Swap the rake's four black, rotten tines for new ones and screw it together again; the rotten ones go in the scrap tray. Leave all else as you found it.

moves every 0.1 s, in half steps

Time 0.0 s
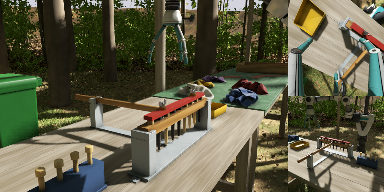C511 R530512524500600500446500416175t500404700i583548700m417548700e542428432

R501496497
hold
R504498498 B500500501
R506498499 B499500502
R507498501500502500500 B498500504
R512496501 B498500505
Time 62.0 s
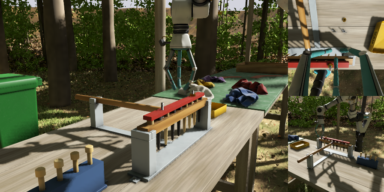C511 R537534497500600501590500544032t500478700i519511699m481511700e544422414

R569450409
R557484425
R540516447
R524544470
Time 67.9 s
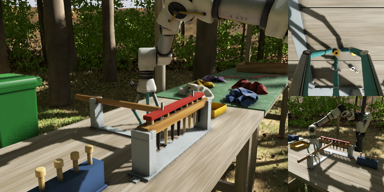C511 R503580517500600500590500544039t500477699i524514699m477513699e532461440

R507438490501510502500t500491500i506504500m494503500
R517410473501526502500t500496500i500500501m499501500
R529394450500540500500i496498500m503499500
R542388427500552500500t500501500
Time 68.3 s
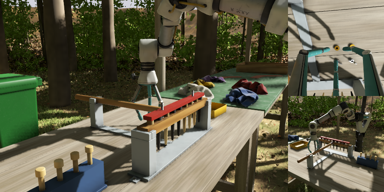C511 R505570514500600500594500534051t500469699i528516700m472516699e532453434

R554388409500558500500i498499500
R563392398500560500500
R566394392499562498500
R566398391499562498500
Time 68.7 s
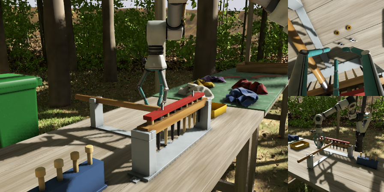C511 R513553500499600501600501503048t500469699i526515700m474515699e532439416

R566400391499562498500e505456378
R569406387499562498500
R570412384499562498500
R571422382497562499500
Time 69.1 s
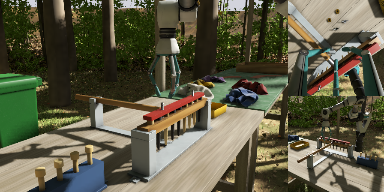C511 R523538482500600501595500470048t500469699i526515700m474515699e534431395

R568434385497556499500
R559450405498544501500
R543466429499528498500
R527480458499516498500
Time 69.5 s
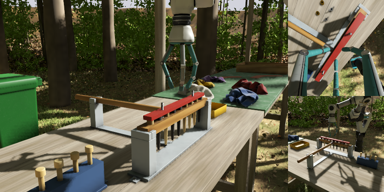C511 R532530467500600501584501446048t500469699i526515700m474515699e538428378

R515490478
hold
hold
hold
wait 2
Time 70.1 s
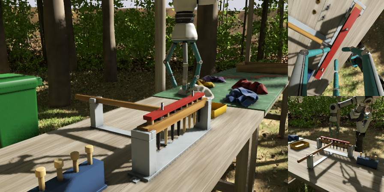C511 R534529464501600500583500444048t500469699i526515700m474515699e538428375

hold
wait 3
R495518485
R489538474499500503500
R487556471
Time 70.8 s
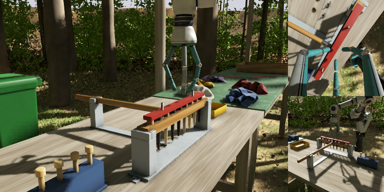C511 R533532462500600500583500444048t500469699i526515700m474515699e538429374

R490562478
R497556488
R499546494
R501528497
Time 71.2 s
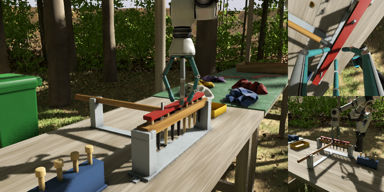C511 R531541460500600500583500444048t500469699i526515700m474515699e536433374

hold
hold
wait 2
Rt500502500i498498500m502499500
Rt500504500i496497500m504498500
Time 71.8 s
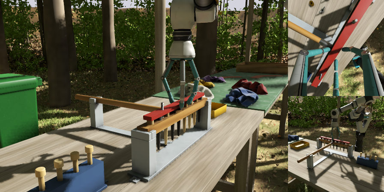C511 R531542460500600500583500444047t500470699i525515700m474515699e535433374

Rt500504500i496497500m504498500
Rt500504500i495497500m504498500
Rt500504500i496498500m504498500
Rt500499500i499500500m504498500
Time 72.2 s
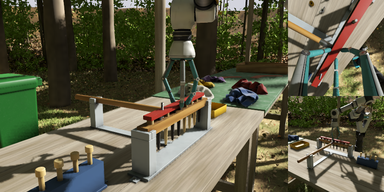C511 R531542460500600500583500444037t500474699i521512700m479513699e535433374

Rt500504499i496497498m503497499
Rt500508497i491493496m507494497
Rt500513497i486491495m512492496
Rt500512497i489492496m511492496
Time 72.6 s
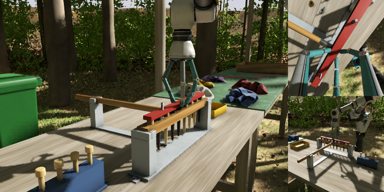C511 R531542460500600500583500444027t500475699i513511697m486511698e535433374

Rt500513497i493492498m508492497
Ri497491499m503492498
Rt500512497i498491499
Ri498490498m502491498
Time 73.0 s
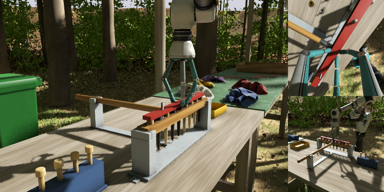C511 R531542460500600500583500444026t500475699i512511698m487511697e535433374

hold
hold
Ri499490499m501491499
R503494497
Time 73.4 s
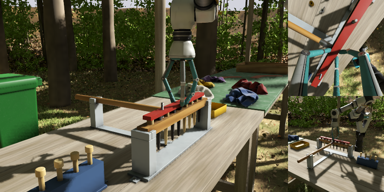C511 R531542460500600500583500444026t500475699i512510698m487510697e535433374

R503488497
R503480497i500489498m501490498
R502476499
R502476499m500490498
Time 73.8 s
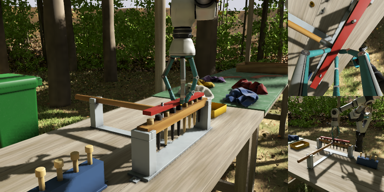C511 R531540460500600500583500444026t500474699i513509698m487510697e536433374

R502480499
Rt500514496i500490498m498491499
hold
hold
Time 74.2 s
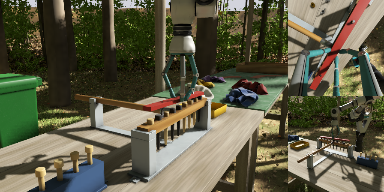C511 R531538460500600500583500444026t500474699i513509698m487510697e536432373

hold
hold
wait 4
R502504499
R502512499
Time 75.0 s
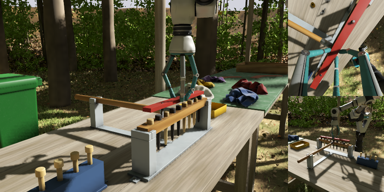C511 R531539460500600500583500444026t500474699i513509698m487510697e536432373

R504520498
R504522498
hold
hold
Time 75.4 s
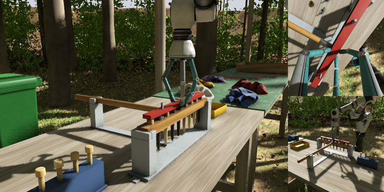C511 R531542460500600500583500444026t500474699i513509698m487509697e535433374

hold
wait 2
R501498497t500508498i501495499m500495499
Rt500501500i500500501m501500500
R500498500t500499500i501500500m499500500
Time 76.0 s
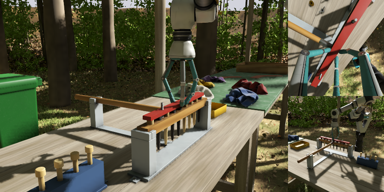C511 R531542460500600500583500444028t500473699i513510698m487510697e535433374

R500496500t500498500i502501500m498501500
R498496501t500498500i503500500m497500500
R498494501t500497500i503500500m496501500
R498490501i504501500m495501500
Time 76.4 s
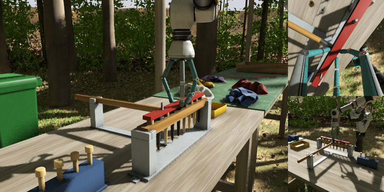C511 R531542460500600500583500444035t500470699i516512698m484513698e535434374

R501482502t500500499i504500500
R502472499t500502500m497499500
R502458499
R504438498i501500500m499500500
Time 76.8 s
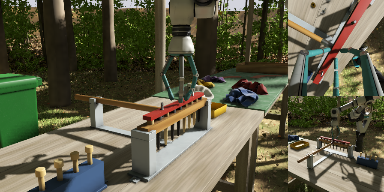C511 R530538460500600500583500444037t500471699i519512698m480512698e536433374

R504422498i505502501m496502501
R504420498t500499500i506503501m495502501
R504432498i505502501m496502501
R504454498e513484501
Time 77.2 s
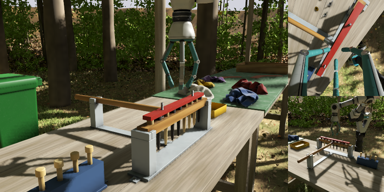C511 R531527460499600500583500444045t500470699i525515699m475514699e539429371

R502474499m499501501
Ri501500500
hold
hold
hold
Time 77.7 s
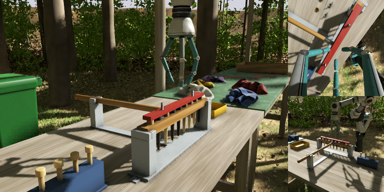C511 R530525460500600500583500444047t500470699i526515699m474515700e540427371

R510504507
R515512513
R519518518
R519520518
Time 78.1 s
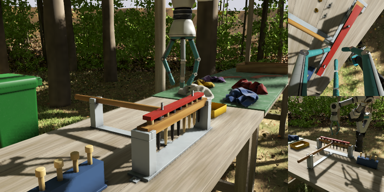C511 R532526462500600500583500444047t500470699i526515699m475515700e540427373

R516514512
hold
hold
R504498500
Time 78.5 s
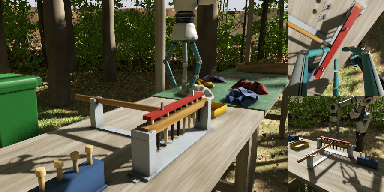C511 R533528464500600500583500444047t500470699i526515699m475515700e539428375

hold
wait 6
R494518487
R485540476
R484558474
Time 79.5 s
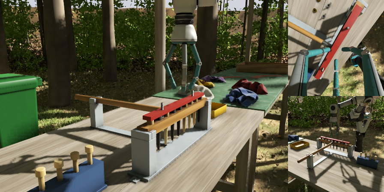C511 R533531463500600500583500444047t500470699i526515699m475515700e538429375

R489564479502498499500
R497556488
R502546495
R503528497
